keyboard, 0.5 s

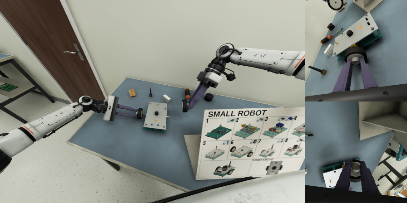R 187 373 339, -45 81 -37, -16 -49 -86, 23. L -101 484 374, 85 50 17, -12 50 -86, 23. Base. Camera 1369, 0 72 70, 100 0 0

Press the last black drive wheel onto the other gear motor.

R> a35 f88 w1 e2 j9 x23 L> x23
